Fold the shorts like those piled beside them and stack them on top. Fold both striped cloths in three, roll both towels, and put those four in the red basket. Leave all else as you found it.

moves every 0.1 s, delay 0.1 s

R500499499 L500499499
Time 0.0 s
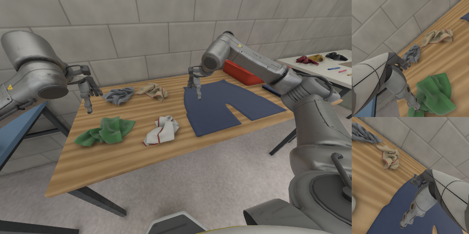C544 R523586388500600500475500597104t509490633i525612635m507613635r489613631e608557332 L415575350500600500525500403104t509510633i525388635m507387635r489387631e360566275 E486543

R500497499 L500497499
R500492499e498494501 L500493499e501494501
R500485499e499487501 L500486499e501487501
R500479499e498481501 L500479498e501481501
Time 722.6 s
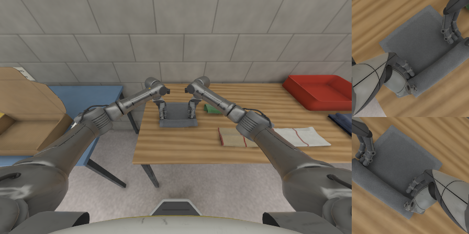C549 R525653384491576436489563577026t515530634i525572635m506572635r489572632e579599320 L478654381508576436488437424027t515471634i525428635m506427635r489428631e417594321 E500549

R501484495516502500500 L500484495517498499500m500501500
R501486493516503500500 L500487493516498499500
R500492489515502501500 L500491489515498499500
R500497485514502501500 L500496485514498499500
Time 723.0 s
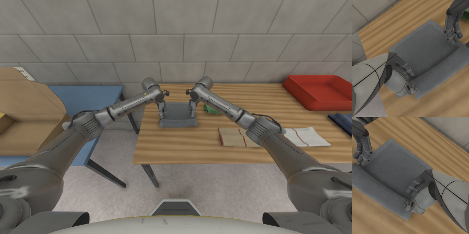C549 R525649384490589455491544589026t515530634i525572635m506572635r489572632e589602315 L478649381510589455491456411026t515471634i525428635m506428635r489428631e407597317 E500549

R500498483514502501500 L500498482514498499500
R500497483514502501500 L499498482514498499500
R500498483514502501500 L500498483514498499500
R500499483514502500500 L500499483514498499500
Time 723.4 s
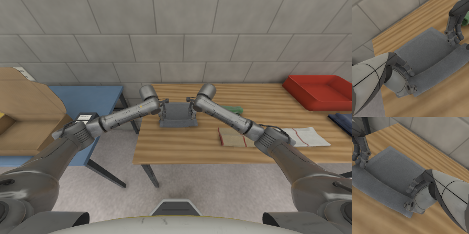C549 R525648378487596475493525597026t515530634i525572635m506572635r489572632e597609306 L478648376513596475493476403026t515471634i525428635m506428635r489428631e399603309 E500549

R500499483514502500500 L500499483514498500500
R500499485512502500500 L500499486512498500500
R500499492507501501500 L500499492
L500501497502500500500
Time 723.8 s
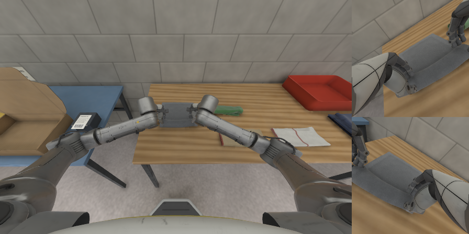C549 R525647373487599494496505600026t515530634i525572635m506572635r489572632e602615297 L478647371514599495496495400026t515471634i525428635m506428635r489428631e394610301 E500549

hold
R500500499
R500500497502500500500t500498500i500502500m500502500r500503500 L501500498502500500500t500502500i500498500m500497500r500497500
R499503494507501500500 L503503495506499499500e500507495
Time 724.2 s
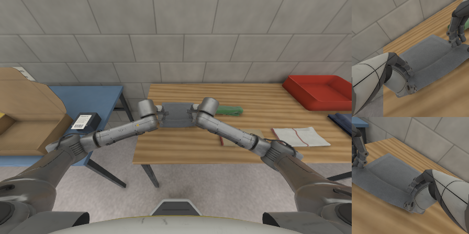C549 R525647372486599496496503600026t515530634i525572635m506572635r489572632e602616296 L478648370514599496496497400026t515471634i525428635m506429635r489428631e394610300 E500549

R498507492511502500500 L505506493510498499500i500498500m500498500e500513489
R499508491512502500500t500499500 L503507493513498499500
R500508492513502500500 L501508493513498500500
R500509491513502500500 L500509494513498500500
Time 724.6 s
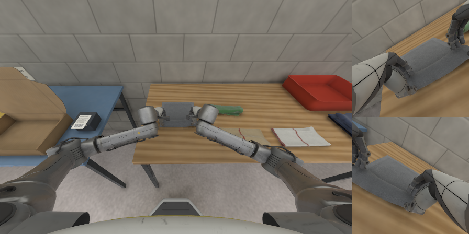C549 R524649371486599509498490600030t515528634i525574635m506574635r489575632e603621290 L479650369515599509498509400031t515473634i525426635m506426635r488425631e394615296 E500549

R499510492511501501500e501512481 L501510495511499499500
R499510495506500501500 L501510496
R500510498502500500500 L500510498502500500500
R500509500 L500510500
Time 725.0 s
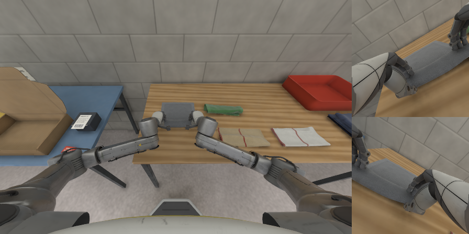C549 R524653369486596524500476597030t515527634i525574635m506574635r489575632e604626283 L479654368515596523500524403031t515473634i525426635m506426635r488425631e394621289 E500549

R500509500 L499509500
R500507499 L500506499
R500504499 L500505498
R500504499 L500505499
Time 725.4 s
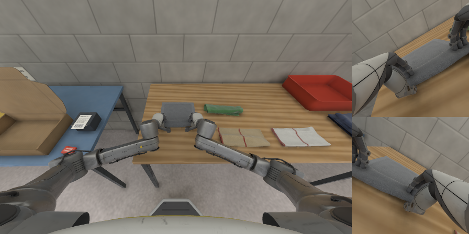C549 R524657369486596524500476597030t515527634i525574635m506574635r489575632e603627281 L479657368515596524499524403031t515473634i525426635m506425635r489425631e395622287 E500549

L499504499
R500502499
Lr500500501
hold
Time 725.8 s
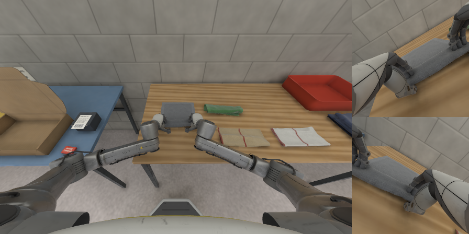C549 R524658369486596524500476597030t515527634i525574635m506574635r489575632e602628281 L479658368515596524499524403031t515473634i525425635m507426635r489426631e395623287 E500549

Rm500500501
R500501500500500500500t500503500i500498500m500498500r500497500 L499501500500500500500t500498500i500503500m500502500r500503500
R500501500502500500500t501505500i500496500m500495500r500494500 L499502500502499500500t501496500i500505500m500504500r500506500
R500502500503501500500i500496500m500495500 L499502501503499500500m500504500
R500502500503501501500t501504500i500496500m500495500r500494500 L500502500503499500500t500497501i500505500m500504501r500506500
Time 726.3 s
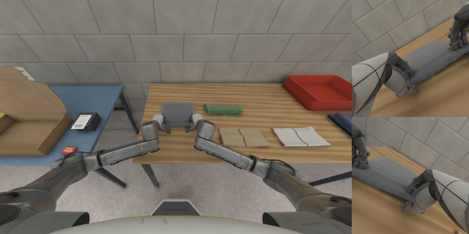C549 R524658370486596526500474596025t515531634i525572635m506571635r489572632e602628280 L479658368514595526500526404026t515470634i525428636m507428635r489429632e395623287 E500549

R500501500503501501500t501503500i500495500m500495500r500494499 L500502500503499499500t500497501i500506500m500504501r500506499
R500501500503500500500t501504500m500495500r500494499 L500502500503499499500t500497500i500506500m500505500r500506499e500501498
R500502500504500500500i500495500m500495500r500494499 L500502500503500500500t501495500i500507500m500506500r500506500
R500502500504501500500t501504500i500495500m500495500r500495500 L500502500504500500500t501495500i500507500m500506500r500505500
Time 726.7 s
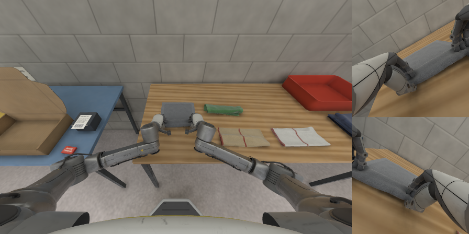C549 R524658370486594531501469595016t516535634i525568635m507567636r489567631e602629279 L479658369515594531501531405018t516467634i525433636m507432636r489436631e395625285 E500549

R500502499503501500500t501504500i500495500m500494500r500495500 L500501500504499500500t501495500i499507499m499506500r500505500
R499501500503501500500t501505500i500494500m500494500r500494500 L500502500503499500500t501494500i499508499m499507499r500506499
R500502500503501501500t501506500i499493500m500499499r500493499 L500502500502499500500t501494500i499508499m500501499r500506500
R500502500t501507499i499492499r500493499 L499502500t501493499m500500499r500506500
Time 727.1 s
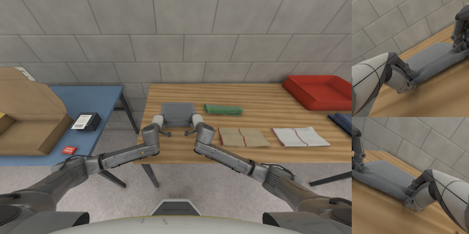C549 R524658371486592536502464593012t516535635i526563636m507564637r489562632e601631277 L479658370514592536501536407008t516463635i525441636m506437636r489441631e396626284 E500549

Rt501503499i499491499r500493499 L499502500501500499500t501492499i500507499r500505500
R500502500500500500500t502514496i498490497m500495499 Lt501492499i500507498r500505499
Rt503528490i497484493m499491497r500494498 L499501500500500500500t501487496i498508497m500503499r500502499
Rt505540482i495478489m499488495r500492497 Lt503473489i496515493m500508497
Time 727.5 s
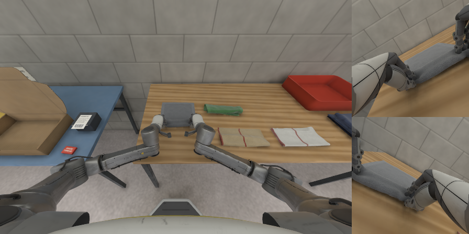C549 R524658371486592538502462593010t516535635i525560637m507563635r489558633e601631276 L479658370515591538502538407004t517460636i526444636m507436635r489447632e396626283 E500549

Rt505539482m499489495r500493497 Lt505462481i494522490m499512496r500501500
Rt504535483 Lt505464481
Rt504534483i493484492r500495498 Lt505464482
Rt504534483 Lt505464481i494523489
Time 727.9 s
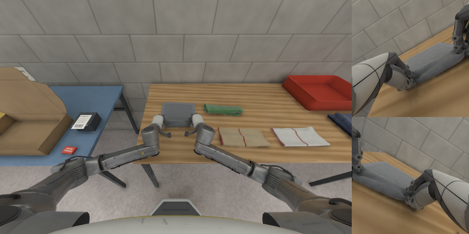C549 R524658371486591538502462593000t517542634i528555635m506561635r489555631e601631276 L479658370515592537502538407000t517457635i525444636m506441634r489447632e396626283 E500549

R501502499497500500500t504534483 L499500501498500500500t505464481r500501500
R501499500492499500500t504534483i494482491 L499498501493501500500t505464481
R502497500488499500500t504534483 L498495501488501501500t505464481
R502495500486499499500t504534483e505484523 L498493501486501501500t505464481
R502494499485498499500t504533484m500490496r500497499e505482524 L499492500486502501500t505464481
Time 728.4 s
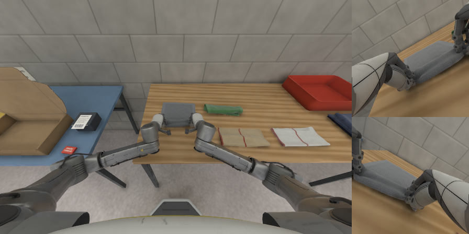C549 R524657371485594529501470595000t517543634i525557635m506561635r489553631e602629279 L479658370515594529501530404000t517457635i526444636m506442634r489448632e395624286 E500549

R502492499485498499500t504533484e504482523 L499491500486502501500t505464481
R502491498486498499500t504533484r500498499e502483522 L499491499486502501500t505464481
R501491497485498499500t504533483i496479490r500498499 L498491498485502501500t505464482
R501492496484498499500t504533483 L498491496484502501500t505464482
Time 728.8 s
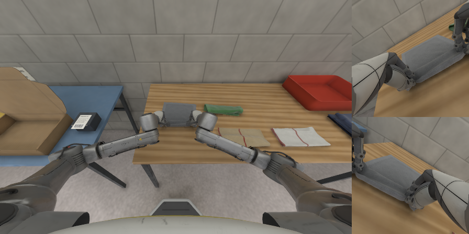C549 R524655370486598510498490599000t517543634i524558635m506560635r489551630e603622288 L479655369514598510498510401000t517457635i526444636m506442634r489448632e394617293 E500549

R502492495483498499500t504534483 L499491496483502501500t505464482e500479521
R502492495483498499500t504534483i495480491m500491496 L499492496483502501500t505464482
R502492495483498499500t504534483i494480491 L498492496483503501500t505464482
R502492496484497499500t504534483 L498493496484503501500t505464481
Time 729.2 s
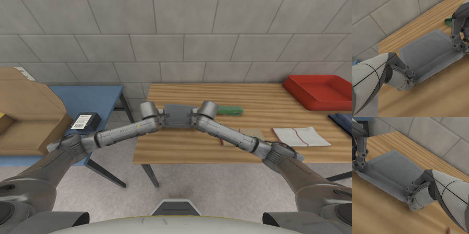C549 R524652367486598487495513599000t517543634i526557635m506559634r489550629e603616295 L479652366514598487495487401000t517456635i526444636m506442634r489448632e395610301 E500549

R502494495484497499500t504534483i496479490m499491496 L498494496484502501500t505464481r500501500
R502495495483498499500t504534483 L498496496484502501500t505464481
R502497495483498499500t504534483 L498497496483502501500t505464481
R502497495484497499500t504534483 L498497496483502501500t505464481
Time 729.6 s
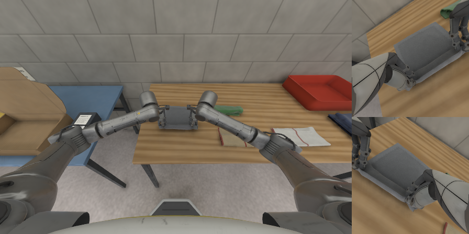C549 R524650364488593464492535593000t517543634i525557636m506559634r489550629e600611302 L479651364512593464492465407000t517456635i526444636m506442634r489449632e397604307 E500549

R502497495484497499500t504534483 L498497495484502501500t505464482
R502497498484498499500t504534483 L498498497485503501500t505465482
R502498503485498499500t504534483 L497498503485503501500t505465482
R502499508486498499500t504534483 L497500509486502501500t505465482
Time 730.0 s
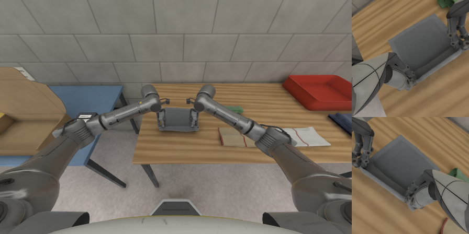C549 R524649362490582444490555583000t517543634i525558636m506559634r489550629e596607308 L479650361510582444489445417000t517456635i526443636m506442634r489449632e401601312 E500549

R502501510486498499500t504534483 L498501511486502501500t505465482
R503501511486498499500t504534483m500491496 L498501511486502501500t505465482
R503500510486498499500t504534483i496478490 L498500510486502501500t505465482
R503499508489498499500t504534483 L498500508489502501500t505465482
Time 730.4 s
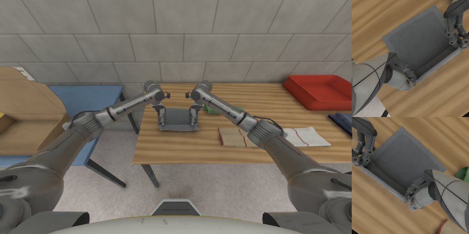C549 R524650365492569428488571569000t517543634i525558636m506559634r489549629e589603314 L479650365508569428487429431000t517456634i526443636m506442634r489449632e410597318 E500549

R502499504494498500500t504534483 Lt505465482
R502499501498499500500t504534483m500490496 Lt504465482
Rt504534483 L497498499t504465482
R503498499t504534483 Lt504465482
